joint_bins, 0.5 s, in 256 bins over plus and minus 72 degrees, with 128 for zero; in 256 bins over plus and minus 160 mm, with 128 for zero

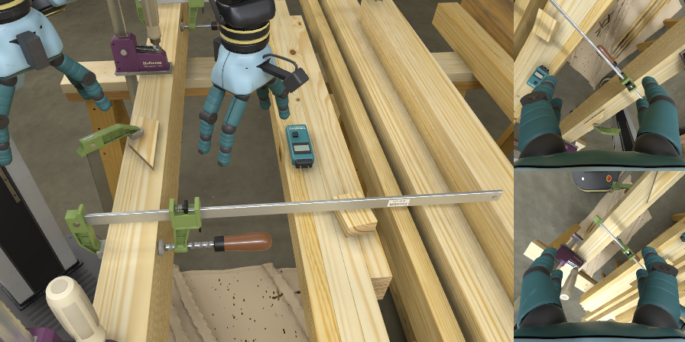R joints 132 -2 -110 57 136 -97 -36, 474 30 1197, 0 0 -100, 0 100 0, 112, tips 19 -66 131, 19 66 131, -19 66 131, -19 -66 131. L joints 118 20 -119 42 -59 97 -72, 608 237 1128, 0 0 -100, 0 -100 0, 112, tips 19 66 131, 19 -66 131, -19 -66 131, -19 66 131. Torso joints 696. Camera 924 -115 1515, -45 54 -71, 76 65 1

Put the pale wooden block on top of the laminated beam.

133 142 129 149 128 132 133 255 128 128 128 128 128 128 128 128 128 128 128 128 127 133 123 132 122 118 140 237 128 123 129 128 135 130 128 135 130 128 121 130 128
